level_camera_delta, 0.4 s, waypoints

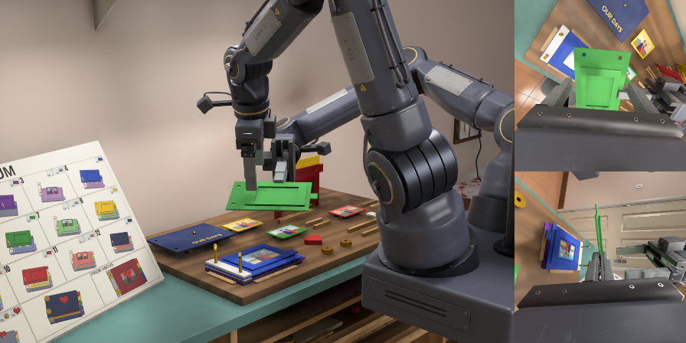R 39 355 1363, -13 25 -96, -4 -97 -24, 2. L -10 316 1301, 4 97 24, 14 -24 96, 96. Base. Camera 519, 0 24 97, 100 2 0

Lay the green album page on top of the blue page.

R500500500500500500498 L500540509501500500500 B500500500
